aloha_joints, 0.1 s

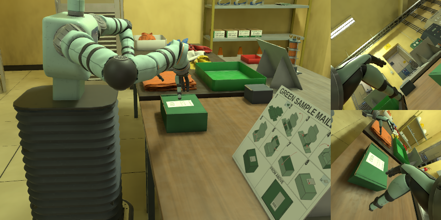R joints 55 70 -47 118 106 -65 1, 446 -163 187, 7 0 -100, 34 94 2, 81, tips 13 -10 103, 18 88 105, 4 90 105. L joints 57 80 -109 135 -36 -102 162, 416 248 173, 86 -17 -48, -47 8 -88, 81, tips 12 10 103, 18 -86 105, 3 -89 105. Torso joints 254. Base. Camera 298 -1348 564, 6 93 -35, 100 -7 0
[1.001, 1.397, -1.897, 2.352, -0.631, -1.774, 2.821, 1.00, 0.012, 0.010, 0.103, 0.018, -0.086, 0.105, 0.003, -0.089, 0.105, 0.968, 1.222, -0.828, 2.063, 1.843, -1.126, 0.025, 1.00, 0.013, -0.010, 0.103, 0.018, 0.088, 0.105, 0.004, 0.090, 0.105, 0.254, 0.000, 0.000, 0.000]

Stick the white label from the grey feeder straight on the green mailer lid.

[1.001, 1.396, -1.897, 2.352, -0.630, -1.775, 2.821, 1.00, 0.012, 0.010, 0.103, 0.018, -0.089, 0.105, 0.003, -0.090, 0.105, 0.933, 1.318, -0.799, 2.045, 1.920, -1.112, 0.035, 1.00, 0.013, -0.011, 0.104, 0.018, 0.089, 0.105, 0.004, 0.090, 0.105, 0.254, 0.000, 0.000, 0.000]
